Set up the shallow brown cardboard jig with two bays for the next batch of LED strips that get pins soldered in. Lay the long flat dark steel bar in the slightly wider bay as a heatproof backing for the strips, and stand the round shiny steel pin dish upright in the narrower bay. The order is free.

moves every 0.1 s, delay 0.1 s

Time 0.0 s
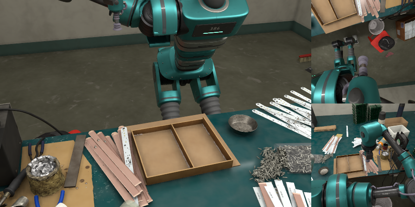C534 R474573446500600500402500478040e428553492

hold
R498503497500502500500
R496508492500506500500
R493514485500510500500
R489520478500512500500
R486525473500514500500
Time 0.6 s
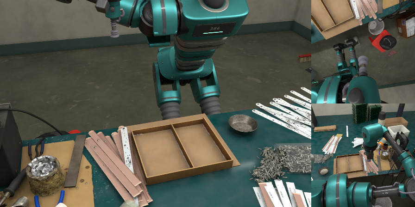C534 R471579440500600500400500491040e427555490

R485529469500515500500
R484530467500516500500
R483531467499517500500
R483531467499517501500
R483531467500518501500
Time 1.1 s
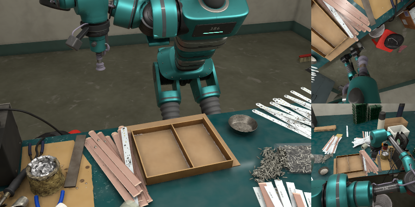C534 R462595422500600500402500522040e426560481

R484532466500518500500
R484532467499517500500
R486529470499515500500e500528479
R488525475499513501500e501539480
R489524479499511501500e504557479
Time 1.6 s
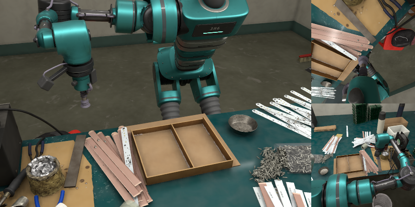C534 R454612406500600500414500550040e426575469

R489527478499511500500
R489530474500512500500
R490531478500511500500
R493528484499509500500
R496521491499506501500
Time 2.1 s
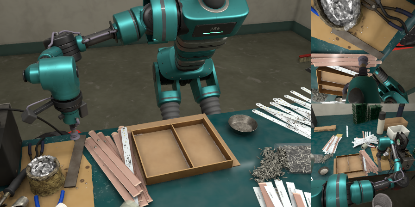C534 R448628395501600500426500567040e430596461

R498513496
R499507499500500500500
hold
hold
hold
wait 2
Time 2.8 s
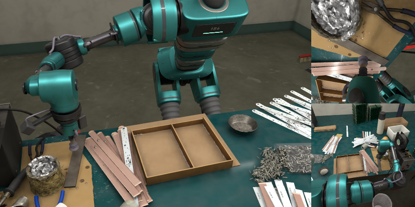C534 R448632394500600500427500568040e431597461

hold
R500504500500500500460
R500509500
R500513500
R501514500
R501513500
R500511500
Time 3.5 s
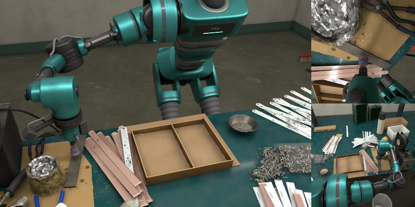C534 R448638394500600500427500568000e431599461

R500508500
R500505500
hold
hold
hold
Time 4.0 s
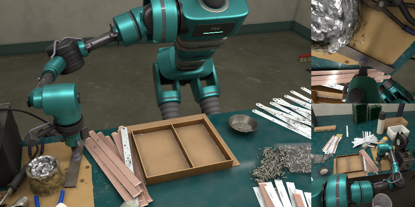C534 R448640394500600500427500568000e431600461

hold
hold
hold
hold
hold
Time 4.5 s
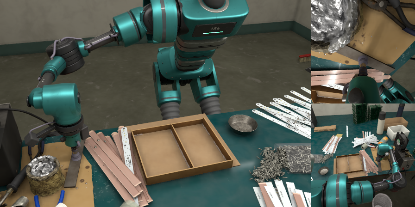C534 R448640394500600500427500568000e431600461

hold
hold
hold
hold
hold
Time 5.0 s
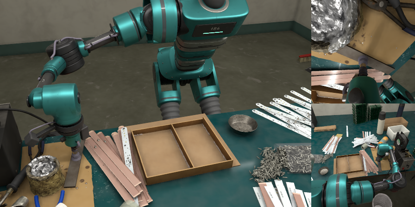C534 R448640394500600500427500568000e431600461

R500494500
R500487500
R501478500
R504471501
R516468501
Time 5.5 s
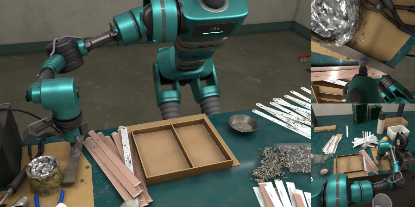C534 R448633394500600500427500568000e431597461

R530471502500502500500e504495489
R542482503500504500500e505493487
R548492505500506500500e509500484
R551498505500508500500e512505482
R551500504500509500500e513503480
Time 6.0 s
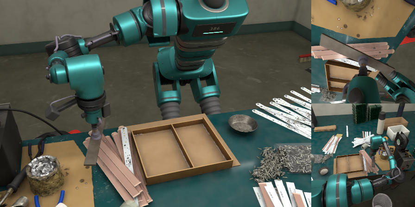C534 R468623395500600500432500573000e435596453

R551499504500509499500e515500478
R550500504500509499500e517499477
R547504504500508499500e518500478
R542509504500507500500e518503480
R531514503500505500500e515506486
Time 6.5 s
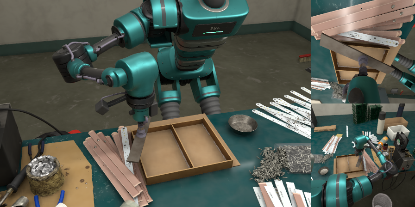C534 R495625398500600500445500584000e445597440

R520516502
R510514501
R503510500
hold
R500501500
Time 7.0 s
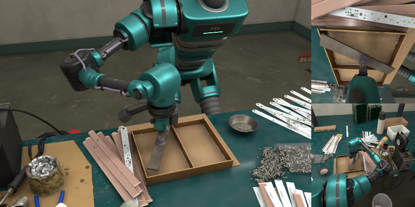C534 R503632398500600500448500585000e448600439

hold
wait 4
R500500500
R500502500
R500503500500501500500
R500504500
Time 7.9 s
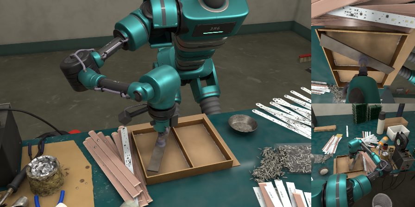C534 R503633398500600500448500585000e447600439

R500505500
R500505500
R500504500
R500504500
R500505500
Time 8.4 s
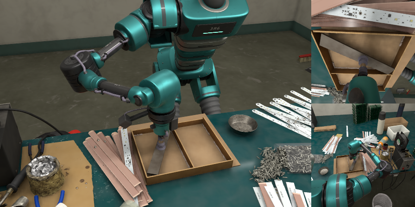C534 R503636398500600500448500586000e447601439

R500505500
R500504501
R500504501
R500505500
R500505500
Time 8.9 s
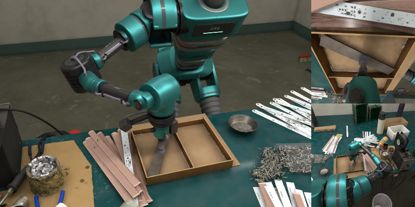C534 R503639398500600500448500586000e447602440

R500503500
R500501500
hold
hold
R500501500500500500530
hold
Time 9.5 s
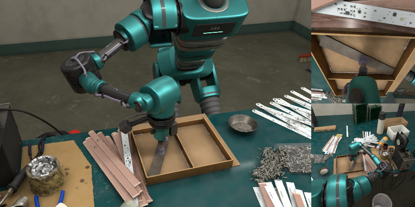C534 R503640398500600500448500586000e447602440

hold
hold
hold
hold
hold
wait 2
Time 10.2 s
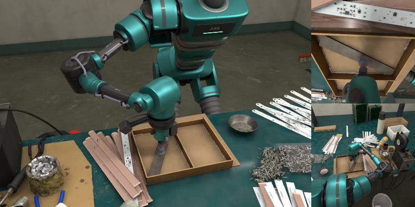C534 R503640398500600500448500586040e447603440

R500493500
R501484500
R504475502
R510470504
R525474511e512488485
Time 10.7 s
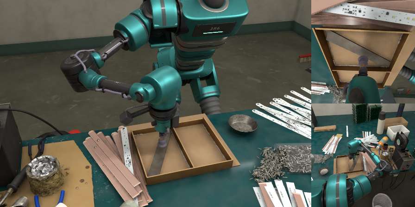C534 R505630399500600500448500586040e449600437

R540481518e519484479
R547490521e525485477
R549497522e530489477
R549500523e534493478
R550500522e539497479
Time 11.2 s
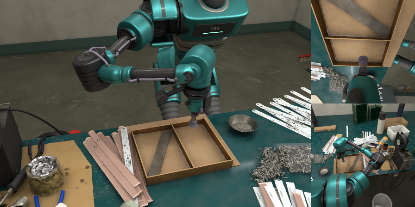C534 R530625411500600500448500586040e463593425

R550500522e541494481
R549501522e544494484
R546502521e544499488
R543505520
R535508516
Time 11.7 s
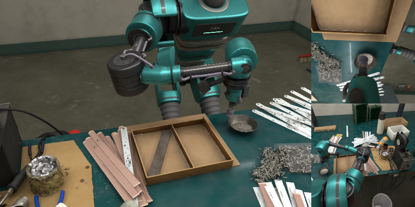C534 R556626422500600500448500586040e487592417

R526510512
R515510507
R506509503
R501505500
R500502500
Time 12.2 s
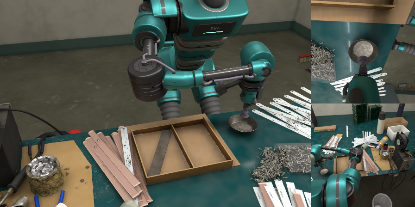C534 R564630426500600500448500586040e495595417

hold
hold
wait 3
R500505500500500500460
R500511500
R500516501
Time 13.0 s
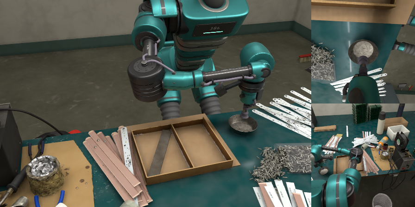C534 R564632426500600500448500586040e495596417

R501519501
R501517500
R500514500
R499510500
R500505500
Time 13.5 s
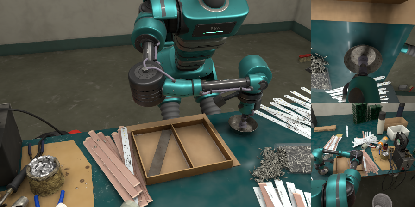C534 R564641426500600500448500586000e494600418

R500502500
hold
hold
R500496500
R500489500
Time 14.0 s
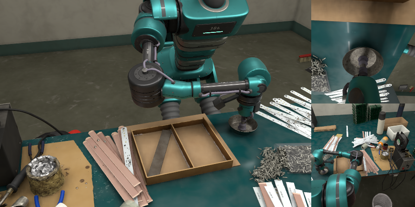C534 R564641426500600500448500586000e494600418

R500481500
R498475499
R488474493
R477476486
R468485481
